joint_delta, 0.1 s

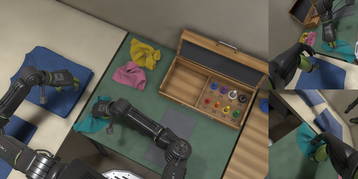R joints 67 -4 -87 77 80 -54 -24, 364 213 858, 1 0 -100, -18 98 0, 36, tips 15 21 124, 23 72 125, 7 72 125, -9 40 66, -22 39 59. L joints -1 70 18 115 93 -80 -23, 383 369 1005, -1 1 -100, -71 70 1, 35, tips 15 -22 125, 24 -71 125, 7 -72 125, -10 -40 66, -22 -39 60. Torso joints 432. Base. Camera 84 -174 2371, 29 19 -94, 45 -89 -4

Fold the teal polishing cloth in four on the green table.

R497499496496500505496501t500500500i501501500m500499499r500500500l500500500 L501501499500501500500500t500500500i500500500m500500500r500500500l500500500 T499
